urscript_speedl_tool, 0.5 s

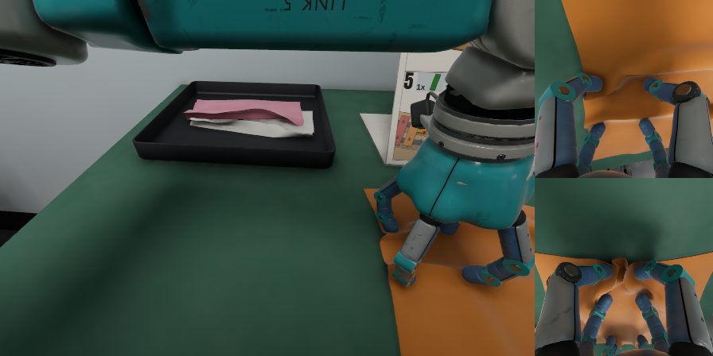R 326 211 115, -17 99 3, -81 -12 -57, 42, tips 0 -26 121, 24 0 121, 0 29 122, -29 0 122. L 167 208 137, 17 98 -3, 78 -12 61, 66, tips 0 37 123, 40 0 123, 0 -42 123, -36 0 123. Base. Head 4 40. Camera 225, 0 64 77, 100 0 0

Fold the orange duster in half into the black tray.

speedl(in_tool([0.005, -0.005, 0.001, 0.00, 0.00, 0.00]), a=5) # right
rq_move(204) # right
set_thumb([0.000, 0.033, -0.009]) # right
set_index([-0.049, 0.000, -0.015]) # right
set_middle([0.000, -0.045, -0.015]) # right
set_ring([0.045, 0.000, -0.015]) # right
speedl(in_tool([0.007, -0.005, 0.000, 0.00, 0.00, 0.00]), a=5) # left
rq_move(141) # left
set_thumb([0.000, -0.018, 0.000]) # left
set_index([-0.011, 0.000, 0.000]) # left
set_middle([0.000, -0.001, 0.001]) # left
set_ring([0.013, 0.000, 0.000]) # left
set_base([0.000, 0.000, 0.000])
set_head([0.00, 0.00])
